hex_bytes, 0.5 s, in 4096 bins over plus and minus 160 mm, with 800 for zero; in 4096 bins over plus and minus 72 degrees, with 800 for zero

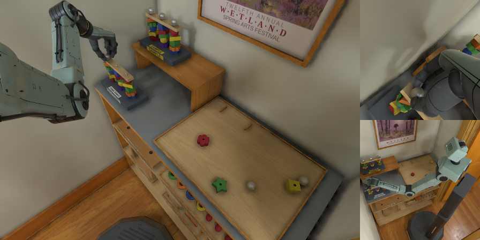R -339 501 815, 1 100 3, 51 -3 86, 19, tips 19 38 148, 31 76 150, 7 75 149, -13 52 67. Base. Camera 678, 0 76 64, 100 0 0

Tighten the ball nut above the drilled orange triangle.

7FD80B7F380181056CCB87F579281D80484480E80284380F800800800800800800
